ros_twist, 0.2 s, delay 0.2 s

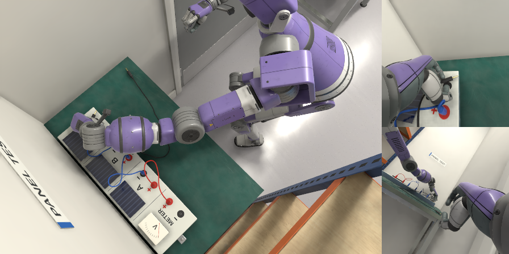R 381 -126 52, 55 61 -57, 38 42 82, 11, tips 18 29 106, 18 66 108, 6 44 74, -10 40 66. L 721 248 41, -12 -30 -95, -94 35 0, 11, tips 18 -29 106, 17 -65 108, 6 -43 75, -10 -40 66. Base. Camera 347 594 1123, 1 -29 -96, -100 -2 -1

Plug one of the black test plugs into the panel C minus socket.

right_twist: {linear: {x: 0.000, y: 0.000, z: 0.000}, angular: {x: 0.00, y: 0.00, z: 0.00}}
right_gripper: {position: 0.011}
right_thumb: {thumb_x: 0.000, thumb_y: 0.000, thumb_z: 0.000}
right_index: {index_x: 0.000, index_y: 0.000, index_z: 0.000}
right_middle: {middle_x: 0.000, middle_y: 0.000, middle_z: 0.000}
right_ring: {ring_x: 0.000, ring_y: 0.000, ring_z: 0.000}
left_twist: {linear: {x: 0.000, y: -0.001, z: -0.005}, angular: {x: 0.00, y: 0.00, z: 0.00}}
left_gripper: {position: 0.011}
left_thumb: {thumb_x: 0.000, thumb_y: 0.000, thumb_z: 0.000}
left_index: {index_x: 0.000, index_y: 0.000, index_z: 0.000}
left_middle: {middle_x: 0.000, middle_y: 0.000, middle_z: 0.000}
left_ring: {ring_x: 0.000, ring_y: 0.000, ring_z: 0.000}
cmd_vel: {linear: {x: 0.000, y: 0.000}, angular: {z: 0.00}}
